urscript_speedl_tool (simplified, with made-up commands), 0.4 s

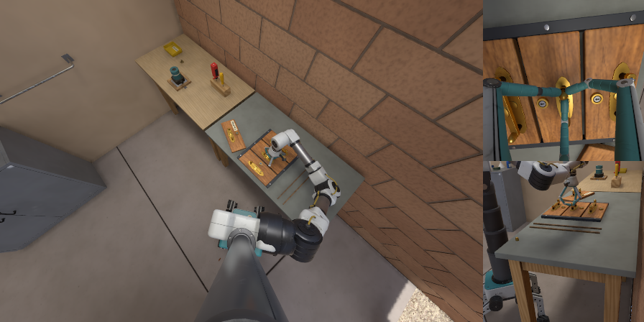R 211 1098 430, 0 100 -1, -99 0 -13, 11, tips 0 -11 166, 11 4 168, -10 9 167. Base. Camera 1125, 0 93 36, 100 0 0

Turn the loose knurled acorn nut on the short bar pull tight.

speedl(in_tool([0.003, 0.000, 0.003, 0.00, 0.00, -0.02]), a=5)
rq_move(255)
set_thumb([0.000, 0.000, 0.000])
set_index([-0.001, 0.003, -0.002])
set_middle([-0.001, -0.005, -0.002])
set_base([0.000, 0.000, 0.000])
